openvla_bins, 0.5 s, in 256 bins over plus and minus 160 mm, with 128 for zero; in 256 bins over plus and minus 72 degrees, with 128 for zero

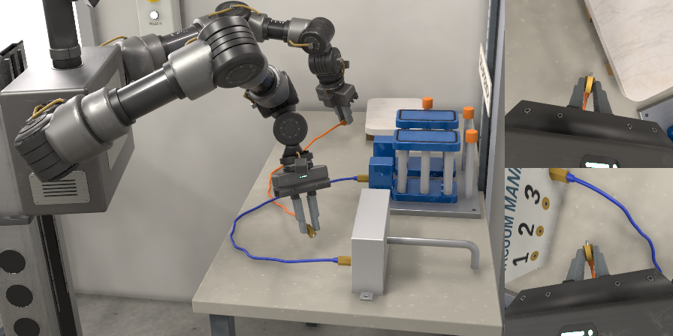R 119 122 1494, 19 98 5, -95 20 -24, 17. L 271 -144 2076, 35 71 61, 69 24 -68, 17. Base. Camera 771, -6 -92 -40

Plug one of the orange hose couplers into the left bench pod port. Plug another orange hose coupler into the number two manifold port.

142 125 117 123 79 103 0 119 165 32 130 173 145 0 128 128 128
